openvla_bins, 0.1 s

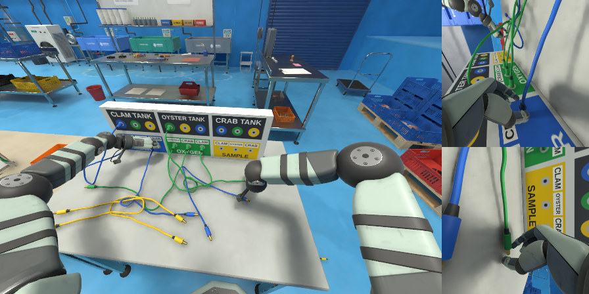R 156 150 668, 46 54 70, -29 -66 70, 12, tips 13 22 104, 13 57 105, 5 36 61, -8 34 55. L -329 0 735, 13 7 99, -99 1 13, 15, tips 12 -20 105, 12 -60 105, 5 -36 62, -8 -34 55. Base. Head 7 41. Camera 1370, 0 -75 -66

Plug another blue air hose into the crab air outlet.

128 124 124 128 127 129 36 128 128 128 128 128 128 128 128 128 128 128 128 127 125 125 128 124 127 42 129 126 128 128 128 128 128 128 128 128 128 128 128 128 128 128 128
